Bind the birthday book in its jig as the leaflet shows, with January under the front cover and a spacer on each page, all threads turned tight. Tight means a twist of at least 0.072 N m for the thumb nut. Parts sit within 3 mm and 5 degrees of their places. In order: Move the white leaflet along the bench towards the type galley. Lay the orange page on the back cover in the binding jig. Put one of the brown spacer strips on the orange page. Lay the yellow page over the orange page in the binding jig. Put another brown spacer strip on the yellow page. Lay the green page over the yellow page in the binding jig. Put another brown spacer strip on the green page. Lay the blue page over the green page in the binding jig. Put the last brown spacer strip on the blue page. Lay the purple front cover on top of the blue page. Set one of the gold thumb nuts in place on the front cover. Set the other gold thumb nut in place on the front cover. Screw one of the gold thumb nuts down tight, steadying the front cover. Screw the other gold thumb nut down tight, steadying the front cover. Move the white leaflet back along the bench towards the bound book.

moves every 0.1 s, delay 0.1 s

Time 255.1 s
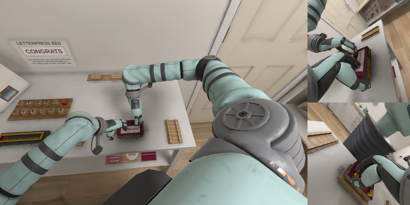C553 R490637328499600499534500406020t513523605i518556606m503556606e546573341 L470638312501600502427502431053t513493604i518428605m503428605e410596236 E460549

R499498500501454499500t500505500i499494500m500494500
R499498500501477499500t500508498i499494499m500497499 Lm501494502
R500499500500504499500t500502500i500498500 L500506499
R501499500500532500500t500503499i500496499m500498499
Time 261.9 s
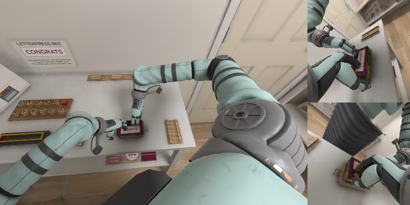C553 R490638328499600500480500402019t513525604i518556605m504556605e559571339 L469638312501600502428502431053t513493604i518428605m504428606e410596236 E460549

R500499499500501499500i500497500m500495500
R501499499500529500500t500501500m500499500 Li500501500
R502499499500547500500t501511496i499492497m500496498
R502499499500554500500t502520492i499487495m500494497
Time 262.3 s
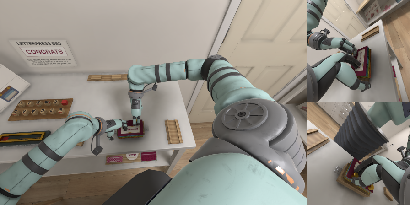C553 R490638328500600500472500404014t512526605i518553605m504552605e563571339 L470638312501600502427502431053t513493604i518427605m504427605e410596236 E460549

R501499499500555500500t503525489i499484494m500491496e539487490
R501499499501555500500t503526488i499483493m501490496
R500498499501553500500i499483493
R500498498500549501500t503523490e521498490
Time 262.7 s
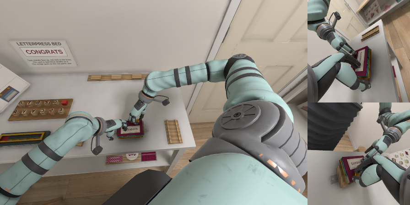C553 R490638328502600501410502456008t513531603i518551605m503552605e577565335 L469638312501600502428502431053t513493604i518428605m504428605e410596237 E460549

R500499497500547502500t503521491i499484494e521520483 Lm500494502
R500499498500549501500t503519492i498487495m500490496 Li500501500
R500498499500550501500t503516494i498491497m500492497
R500497500501535501500t504513495i498493497m500493497 Li500501500m499494502
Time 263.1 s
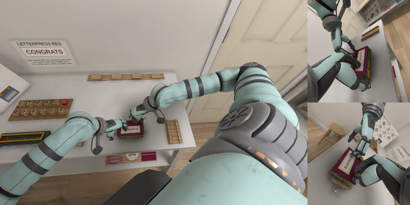C553 R490638327501600499404501527007t511531603i519549604m504553605e583578327 L469638312501600502427502431053t513493604i518428605m504428605e410596236 E460549

Rt503510496i498494497m500494497
R500498501501503500500t503508497i498494497
Rt501507498i498494498m500493497
Rt501511496i499491497m501492497 Lm500495502
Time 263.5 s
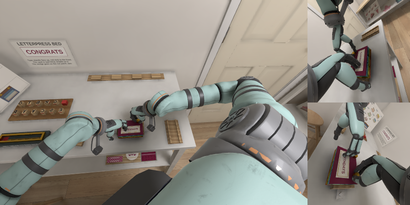C553 R490638327500600499412500548009t513530603i518551605m503553605e583581326 L470638312501600502427502431053t513493604i518428605m503428605e410596237 E460549

Rt501512496m501493498
Rt500505498i500496499m500498499 Lm500495503
R501498500501496500500t500499500i500501500m500501500
R502498499500477499500i500502500m500502500
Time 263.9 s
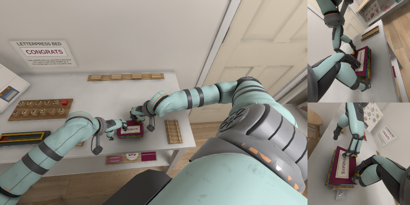C553 R490638327500600500412500547010t514530604i518551605m503553605e583581326 L470638312501600502427502431052t513493604i518428605m503428605e410596237 E460549

R502499500500457499500t500498500i500502500m500502500
R501499501500451500500t500497500i500502499m500502499 Lm500494502
R500498503500452500500 Li500499500
R500498503500452500500
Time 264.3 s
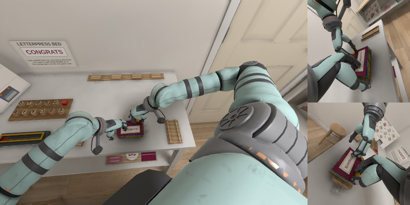C553 R490638327501600500401501488015t513528604i518554605m503556605e579565334 L469638312501600502427502431052t513493604i518429605m503428606e410596237 E460549

R499498502499449500500 L499506498
R498497500499445501500m500499500
R498497500499444501500t500499500
R499498500499444500500t500497501i499500501 Lm500494501
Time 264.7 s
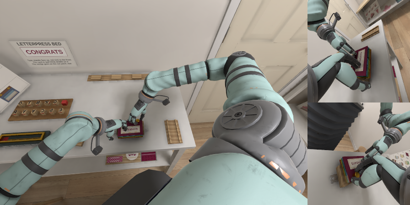C553 R490638328500600501430501429017t513527604i518555604m503557605e571567337 L469638312501600502427502431053t513493604i518428605m503428606e410596236 E460549

R498498500500444500500
R498498500500457500500t499502501i500498501m500496501
R499498499500479499500t499504500i500496500
R500498498500507499500i500495500m500496500
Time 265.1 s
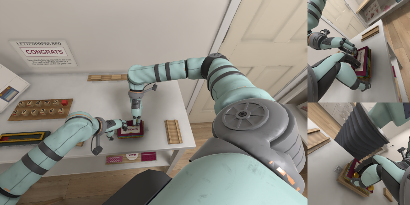C553 R490638328499600500501500400017t513525605i518555605m503554605e554571341 L470638312501600502427502431053t513493604i518427605m504427605e410596236 E460549

R502499499500534500500t500504499i500498499m500499499 L501505499i500501500
R502499499500550500500t501513496i499493498m500497498
R501499499500554500500t503521492i499489495m501495497e540489492 Lm500495502
R501499499500555500500t503522491i499487495m501493497 Lm500495502
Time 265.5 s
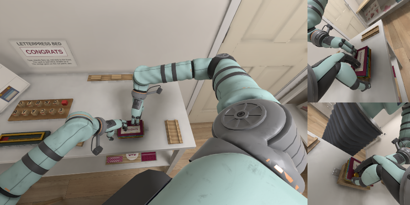C553 R490638328501600500450501413011t512529604i518552605m503552605e568568338 L469638312501600502427502431052t513493604i518428605m503428605e410596236 E460549

R501499499501556500500
R500498499501553501500i499487495m500492497
R500498498500549502500i499486494m500491496e522506487
R499499497499547501500e523532479 L500506499
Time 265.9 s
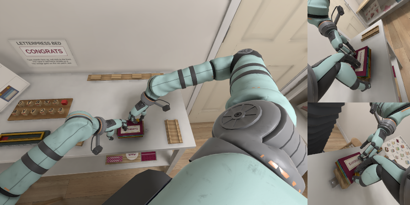C553 R490638328502600501403502476008t513531603i517551605m503553605e579565334 L470638312501600502428502431053t513493604i518428605m503427605e410596237 E460549

R499499498500550501500t502518492
R500498500501549501500t502513495i500491497m501494498
R500497501501530501500t501504499i500498500m500498500
R500497501501504501500t500499500i500501500m500501500
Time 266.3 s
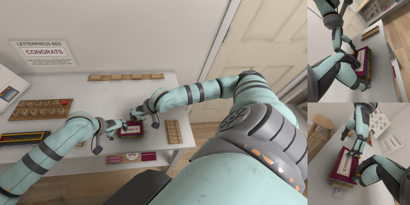C553 R490638327500600499410501544008t513531603i517551605m503553605e583581326 L470638312501600502427502431052t513493604i518428605m503428605e410596237 E460549

R501499500500475500500t499498500m500501500
R502500500500455499500t499498500i499501500m500502500
R501498501500450500500t499498500i500502500m500502500
R501498503500451501500t500498500 L499507498i500499500
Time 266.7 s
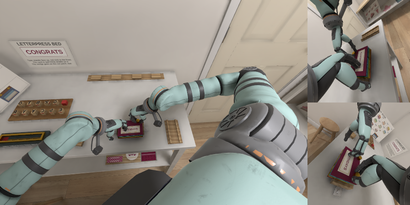C553 R490638327501600500400501502013t513529604i517554605m503556605e580568332 L469638312501600502428502431052t513493604i518429605m503428605e410596237 E460549

R500498504500450500500
R499497502500447500500m500499500 L500506498
R498497500499444501500i499499499
R498497500498444501500t500498500 Lm500495503
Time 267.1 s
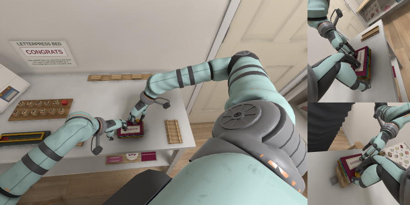C553 R490638328501600501426501432016t513528604i517556605m503556605e570567338 L469638312501600502428502431053t513493604i518428605m503428605e410596237 E460549

R498498500499444500500t500496501i500499500
R498498500500445500500t500498501i501501501m501498500
R498498500500463500500t500502501i501498501m501495500
R499498499500487499500t500504500i501497500
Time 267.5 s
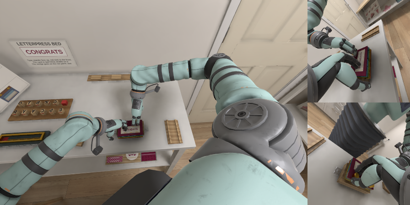C553 R490638328499600500497500400018t513525604i517555605m503555605e554571341 L470638312501600502428502431052t513493604i518428605m503428605e410596236 E460549

R501498499500516499500i500495500 L500506498
R502499499500541500500t500505498i500497499m500499499 L500506499
R502499499500552500500t502514495i499492497m500496498
R501499499500555500500t503522491i499488495m500493496e540488491
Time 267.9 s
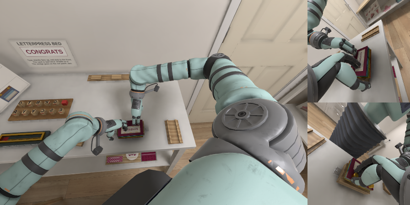C553 R490638328501600500463500407012t512527604i518552605m504552605e565570339 L470638312501600502427502431053t513493604i518428605m503428606e410596236 E460549

R500499499501555501500t503521491m500492496 Lm500494501
R501499500501555501500t503522490i500487494m501490495
R500498499500552501500i499486494
R499498497499547501500i499485494e522515485
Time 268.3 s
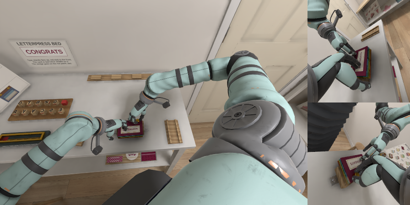C553 R490638328502600501406502465008t513532603i518551604m503553605e577563335 L469638312501600502427502431053t513493604i518428605m503427605e410596237 E460549

R499498497499547501500m500489495e522538477
R500499499500552501500
R500498500501545501500t503520492i499487495
R500497500502524501500t503518493
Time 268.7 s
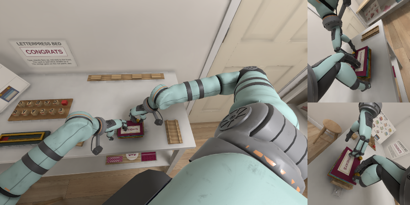C553 R490638327501600499407501536007t513532603i518551604m502553605e583580326 L469638312501600502427502431053t513493604i518428605m504428605e410596237 E460549

R500497501
Rt502516493i500488495m502490496 Li500501500
Rt501515494i500489496m502491496
R501499500500500500500t501514494 Lm500495502
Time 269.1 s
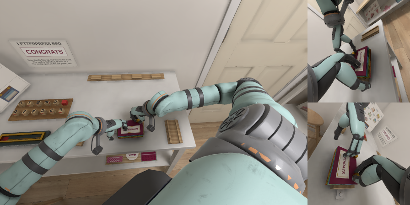C553 R490638327500600500412500547008t513531603i518551605m503552605e583582325 L470638312501600502427502431053t513493604i518428605m504428605e410596237 E460549

hold
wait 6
R501498500t500511496i499492497m500493497
R501498500500495500500t500504499i500497499m500498499
R501498500500476500500t500499500i500501500m500501500
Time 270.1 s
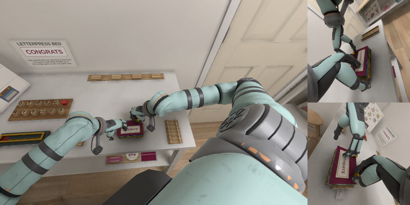C553 R490638327500600500411500546009t513531603i518551605m503553605e583581325 L470638312501600502427502431053t513493604i518428605m504428605e410596237 E460549

R502499500500456500500t500499500i500501500
R501499501500450500500t500498500i500502500m500502500 Lm500495503
R501498503500451500500t500497500i500502500m500501500
R500497503500450500500i500502500
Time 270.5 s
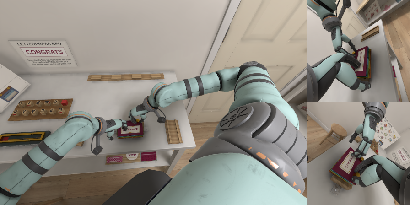C553 R490638327501600501401501486013t513529604i519554605m503555605e579566334 L469638312501600502427502431052t513493604i518428605m504428605e410596237 E460549

R499497502499447501500m501501500
R498497500498445501500 Lm500494502
R498498500499445500500t500499500
R498498500500444500500t500497501
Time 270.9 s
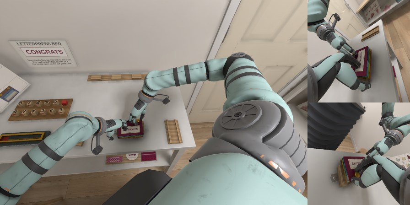C553 R490638328500600500441500419016t513527603i519555605m504556605e566569338 L469638312501600502427502431052t513493604i518428605m503428606e410596237 E460549

R498498500500445500500t499497501i499500500m499499500
R499498500500461499500t499502501i499496500m499495500
R500498500500485499500
R500499499500514500500m500495500e509496500 L500505498m500494501
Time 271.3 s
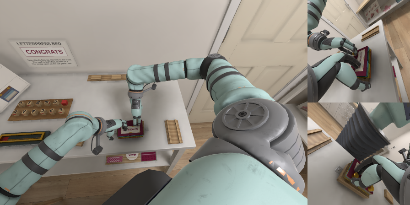C553 R490638328500600500502500400016t513526604i518554605m503554605e554571341 L470638312501600502427502431052t513493604i518428605m504428606e410596237 E460549

R501499499500539500500i500499500m500499500
R502499499500551500500t501511496i500494498m500497498 L501506499
R502499499500555500500t503520492i499489496m500495497
R501499499500555500500i499488496m500493497
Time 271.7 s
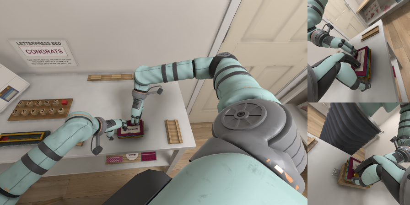C553 R490638328501600500446501416011t512529604i518552605m503553605e569568338 L470638312501600502427502431052t513493604i518429605m504428605e410596236 E460549

R500499500501555500500t503518493i499488496m501491497 Li500499500m500494502
R500498499501552501500t503518493i499487495m501490496
R499498498500548502500t503517493e522510486
R499499498499547501500t503515494e522535478
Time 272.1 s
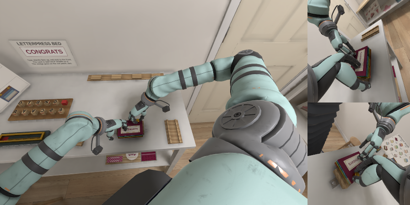C553 R490638328501600501402502480008t512531603i518551605m503553606e580566333 L470638312501600502428502431053t513493604i518428605m503427605e410596237 E460549

R500499499500551501500t503514495i499491497m501491496
R500498501501546501500t500508497i500496498m500494497
R501497503501526501500t499500500i500501500m500498499
R502498503501499500500t498497501i500503501m500499500
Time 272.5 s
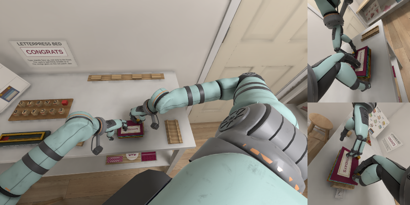C553 R490638327500600499410500544006t515533603i518548604m503554606e584581326 L470638312501600502428502431053t513493604i518428605m503427605e410596237 E460549

R502500502501470499500t498497501i500503501m500500499 Lm500496502
R503500502500453499500t498497500i500503500m500501500 L500506499
R502499503500450500500t499497500i500503500m500502500 L500506499m500496502
R501498504500451500500t499497500i500503500m500502500
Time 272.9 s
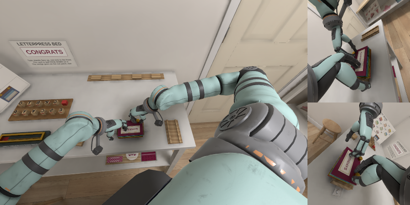C553 R490638327501600500400501499013t513529604i518553605m503556606e580567332 L469638312501600502428502431053t513493604i518428605m503428605e409596237 E460549

R500498503500449500500
R498497501499446501500
R498497500498444501500i499500499
R498497500499444500500t500499500i500499500m500499500
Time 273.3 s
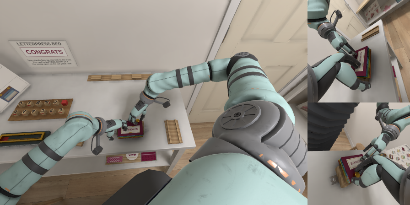C553 R490638328500600501430501429017t512527604i518555605m503558606e569568338 L469638312501600502427502431053t513493604i518428605m503428605e410596237 E460549

R498498500500444500500t500497500
R498498500500448500500t501501501i500500501m500496500
R498497500500468500500t501503500i500497500m500494499
R499498499500493500500i499496500m500494499 Lm500494502
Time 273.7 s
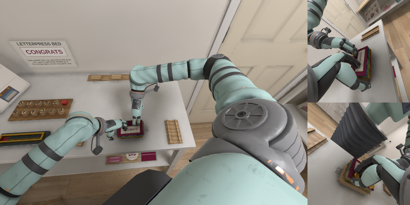C553 R490638329500600500498500400017t512526605i518555605m503555606e554571341 L470638312501600502427502431053t513493604i518428605m503428605e410596236 E460549

R501498499500521500500t500501500i500499500m500499500
R502498499500544500500t501512496i499494498m500497498e533493495 Lm500495503
R502499499499553500500t502522491i499488495m501494497
R501499499499555500500t503525489i499485494m501491496
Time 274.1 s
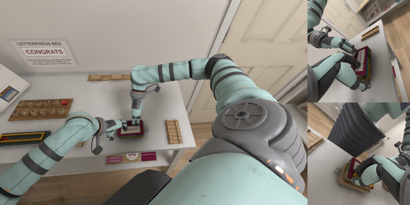C553 R490638328501600501459501409011t512529604i518552605m503552605e566569338 L470638312501600502427502431053t513493604i518428605m503428605e410596236 E460549

R500499499500555500500t504522490
R500499500501554501500t505522490m500489495
R499499499500551501500e522494491
R498498498500547501500t506520492e522519484
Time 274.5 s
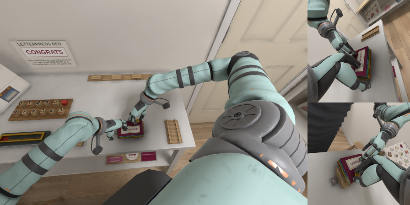C553 R490638328502600500405502468007t511532603i518550604m503554605e578565335 L469638312501600502428502431053t513493604i518428605m503427606e410596237 E460549

R499499500500548501500t504519492i499490496m501487494e520538477 Lm501495501
R500499503501553501500t499514494m501490497
R501498505502542501500t498510496i500494498m501491497 Lm501496501
R502499505502520501500t497507497i500495498
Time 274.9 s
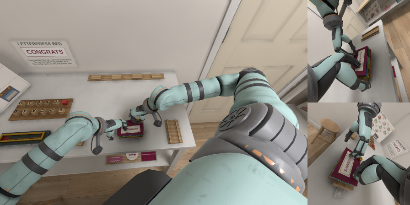C553 R489638327500600499408501539000t518541600i517546603m503554606e583581326 L470638312501600502428502431054t513493604i518428605m504426605e410596237 E460549

R503500504501505500500t496505498i500495498m500491497 Lm500497502
Rt496502499i499496499m500492497 Lm500498502
R501499501500500500500t495499501i499498500m500493498 Lm500498502
Lm500498502
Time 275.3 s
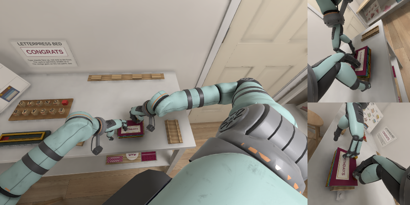C553 R489637327499600499412500547000t519540601i518548604m503553606e583582325 L470638312501600502428502431053t513493604i518428605m504427605e410596237 E460549

Ri500497499
Rt496501500
Ri500496499 Lm500497502
R501499500500500500500t496502499
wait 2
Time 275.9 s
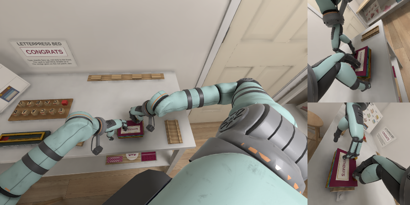C553 R489637327498600499412499547000t517538602i517548605m503553606e583582325 L470638312501600502427502431053t513493604i518428605m504428605e410596237 E460549

Lm500497502
hold
R503501502501499499500t496496501i500500499m500496498
R505502503501492498500t496489502i500506500m500501499
R505502503501471498500t495484503i500508501m500503499
R504503502500454499500t494482503i500508501m500503499
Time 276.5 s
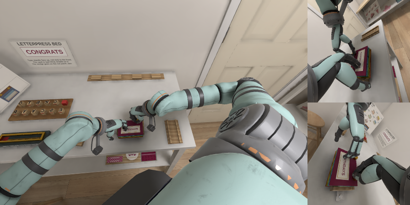C553 R489638327500600500407500537004t518536602i517550604m503555606e584577328 L470638312501600502427502431053t513493604i518428605m503427605e410596237 E460549

R503501503500450500500t495486502i500506501
R501498504500451500500t498495500i500502500
R499498504500450500500t499500500
R498497502500447500500t500502500
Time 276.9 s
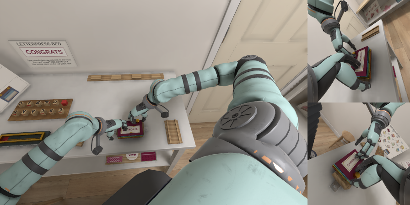C553 R490638328501600501406501465024t512520605i517557605m503557605e576565335 L469638312501600502427502431052t513493604i518428605m503429605e409596236 E460549

R498497499499445500500 L499505498
R499498499499444500500t501501500
R499498500499444500500 L499506498
R498498500499446500500t500504500i500498500m500498500 Lm500496501
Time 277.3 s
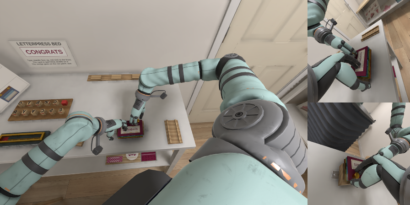C553 R490638328500600500463500407022t512522605i517557605m503557605e561571339 L469638312501600502427502431052t513493604i518428605m504428605e410596236 E460549

R498498500500466500500t500506500i500495500m500495500
R499498499500490500500
R501498499500519499500i500495500m500495500e512495499 Li500501500
R501499499500542499500t501508498i500496499m500498499 Lm500497502
